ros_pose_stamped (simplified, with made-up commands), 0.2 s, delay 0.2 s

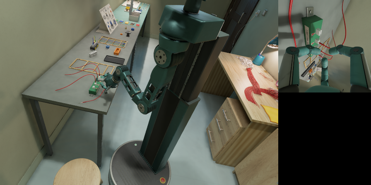R 172 -454 899, 32 -84 -45, 10 -44 89, 26, tips 0 -21 137, 18 11 137, -18 11 136. Base. Camera 619 427 1620, -54 -56 -62, -79 58 16
pose: {position: {x: 0.1724, y: -0.4543, z: 0.8990}, orientation: {x: 0.841, y: 0.126, z: 0.111, w: 0.515}}
gripper: {position: 0.0258}
thumb: {thumb_x: 0.0000, thumb_y: -0.0211, thumb_z: 0.1366}
index: {index_x: 0.0184, index_y: 0.0106, index_z: 0.1366}
middle: {middle_x: -0.0183, middle_y: 0.0106, middle_z: 0.1364}
base: {forward: 0.0000, left: 0.0000, turn_left: 0.000}

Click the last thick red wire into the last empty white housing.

pose: {position: {x: 0.1992, y: -0.4421, z: 0.8973}, orientation: {x: 0.786, y: 0.345, z: 0.104, w: 0.502}}
gripper: {position: 0.0265}
thumb: {thumb_x: 0.0000, thumb_y: -0.0210, thumb_z: 0.1366}
index: {index_x: 0.0176, index_y: 0.0100, index_z: 0.1362}
middle: {middle_x: -0.0183, middle_y: 0.0108, middle_z: 0.1359}
base: {forward: -0.0002, left: 0.0000, turn_left: 0.000}
